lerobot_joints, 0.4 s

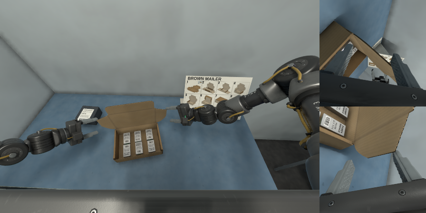R joints 89 28 -147 109 26 -15 -172, 514 -57 181, 35 77 -53, 48 33 81, 70. L joints 63 80 -116 117 14 2 -16, 438 346 180, 61 -61 -50, 53 -15 83, 70. Torso joints 863. Base. Head 0 52. Camera 126 3 752, 62 0 -79, 0 -100 0
{"right_j1.pos": 89.4, "right_j2.pos": 27.6, "right_j3.pos": -146.6, "right_j4.pos": 108.7, "right_j5.pos": 25.9, "right_j6.pos": -14.7, "right_j7.pos": -172.5, "right_grip.pos": 64, "left_j1.pos": 62.8, "left_j2.pos": 80.3, "left_j3.pos": -116.3, "left_j4.pos": 117.4, "left_j5.pos": 13.6, "left_j6.pos": 1.5, "left_j7.pos": -16.0, "left_grip.pos": 64, "t1.pos": 863.4, "forward.pos": 0.0, "left.pos": 0.0, "turn_left.pos": 0.0, "pan.pos": 0.1, "tilt.pos": 52.0}

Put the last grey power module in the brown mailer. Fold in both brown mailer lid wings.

{"right_j1.pos": 89.3, "right_j2.pos": 27.5, "right_j3.pos": -146.6, "right_j4.pos": 108.5, "right_j5.pos": 25.9, "right_j6.pos": -14.5, "right_j7.pos": -172.5, "right_grip.pos": 64, "left_j1.pos": 62.5, "left_j2.pos": 80.0, "left_j3.pos": -116.4, "left_j4.pos": 117.2, "left_j5.pos": 14.2, "left_j6.pos": 1.7, "left_j7.pos": -16.4, "left_grip.pos": 64, "t1.pos": 865.0, "forward.pos": -0.1, "left.pos": 0.0, "turn_left.pos": 0.0, "pan.pos": 0.1, "tilt.pos": 51.9}
